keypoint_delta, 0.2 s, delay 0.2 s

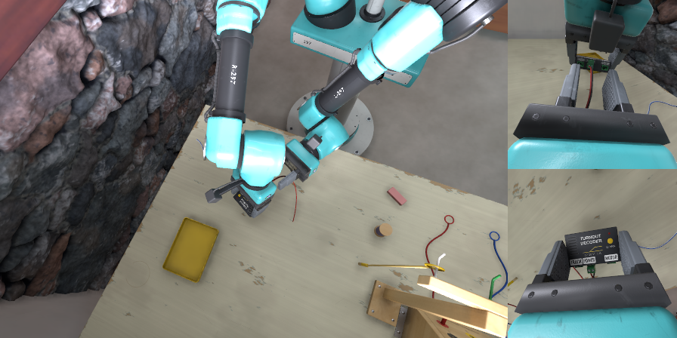R -69 650 152, -24 94 -25, -65 4 76, 69. L 2 647 205, -77 -9 -63, -64 4 77, 35. Camera 772, -8 94 33, 100 8 0

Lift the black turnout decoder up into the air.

R498497501494502511512502490 L487499489
